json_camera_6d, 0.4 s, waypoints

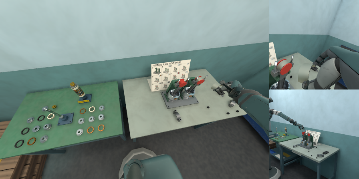R 550 -13 581, -1 9 100, 87 -49 6, 33, tips 16 14 125, 15 80 125, 6 45 63. Base. Head 79 55. Camera 841, 0 -57 -82
{"arm": {"position": [0.550, -0.013, 0.581], "rotation": [-0.492, -0.868, 0.071, 0.871, -0.489, 0.057], "gripper": 0.033, "thumb": [0.016, 0.014, 0.125], "index": [0.015, 0.080, 0.125], "middle": [0.006, 0.045, 0.063]}, "base": [0.000, 0.000, 0.000], "head": [1.381, 0.961]}

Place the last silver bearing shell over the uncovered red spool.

{"arm": {"position": [0.551, -0.013, 0.582], "rotation": [-0.491, -0.868, 0.070, 0.871, -0.488, 0.058], "gripper": 0.018, "thumb": [0.017, 0.026, 0.123], "index": [0.016, 0.069, 0.124], "middle": [0.006, 0.045, 0.063]}, "base": [-0.086, 0.000, 0.001], "head": [1.380, 0.961]}
